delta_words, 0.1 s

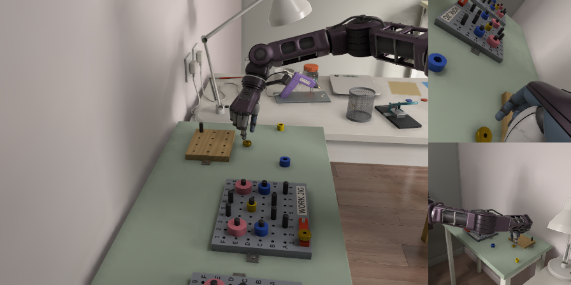R 78 495 994, 0 100 0, -53 0 -85, 21, tips 12 16 104, 13 62 106, 5 37 62, -8 34 56, -18 33 50. Base. Camera 538, -1 47 88, 100 3 0

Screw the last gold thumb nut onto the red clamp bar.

R left 2 down 11 close 8t501507499i501491498m500500500r500500498l500500500 B500500500
